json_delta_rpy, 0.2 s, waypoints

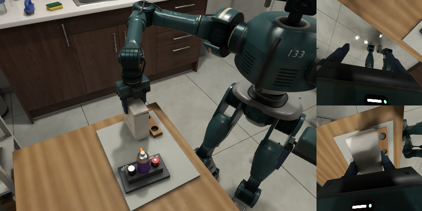R 446 -312 135, 0 -1 -100, -94 35 0, 58. L 425 231 250, 0 0 -100, 0 -100 0, 110. Base. Camera 834 153 705, -54 -49 -68, -67 74 1

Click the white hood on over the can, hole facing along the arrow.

{"right": {"position": {"x": 6.0, "y": 8.2, "z": 40.0}, "rotation": {"roll": 0.0, "pitch": 0.0, "yaw": 7.0}, "grip": 0.41}, "left": {"position": {"x": -0.2, "y": 0.1, "z": 0.1}}}
